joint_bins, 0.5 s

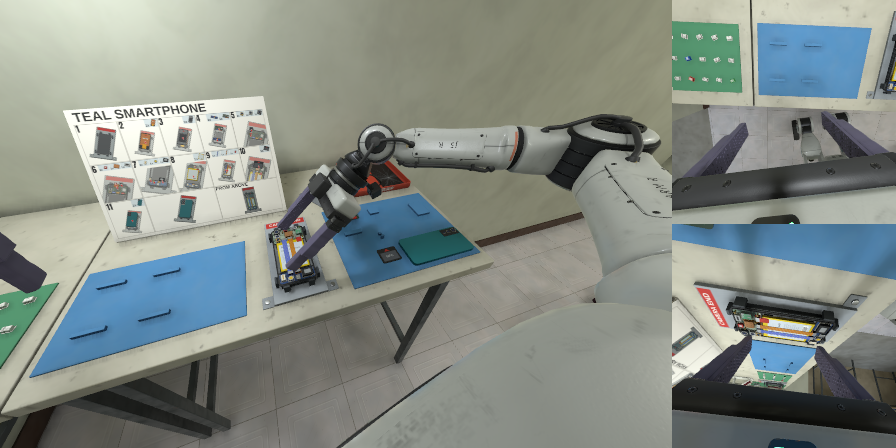R joints 95 58 -98 106 -59 50 -44, 475 -107 63, 11 69 -71, -99 17 1, 109. L joints -34 136 55 100 127 -92 44, 419 249 208, 0 0 -100, 0 -100 0, 128. Torso joints 291. Head -28 42. Camera 144 -40 407, 65 -35 -67, -48 -88 0

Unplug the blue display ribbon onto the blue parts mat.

125 126 127 127 126 124 128 218 128 128 128 128 128 128 128 255 128 128 128
